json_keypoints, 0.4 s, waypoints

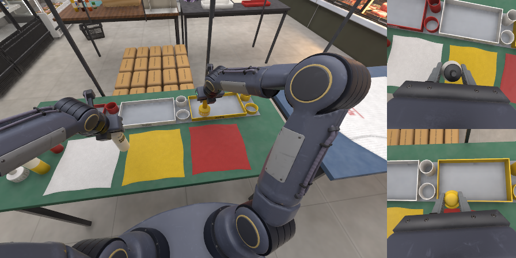R 592 -200 144, 52 0 -85, 0 -100 0, 31. L 454 192 186, 48 0 -88, -1 -100 0, 45. Base. Head -13 52. Camera 46 -18 648, 60 -13 -79, -22 -98 0
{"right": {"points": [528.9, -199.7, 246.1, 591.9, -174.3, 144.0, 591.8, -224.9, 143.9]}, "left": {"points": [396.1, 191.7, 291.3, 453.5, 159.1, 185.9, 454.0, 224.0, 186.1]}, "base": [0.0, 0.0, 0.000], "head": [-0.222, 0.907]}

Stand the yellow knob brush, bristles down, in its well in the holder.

{"right": {"points": [528.7, -198.9, 246.4, 591.7, -176.6, 144.3, 591.6, -221.3, 144.3]}, "left": {"points": [395.8, 192.6, 291.7, 453.2, 161.4, 186.5, 453.7, 223.0, 186.5]}, "base": [15.9, -109.9, -0.046]}
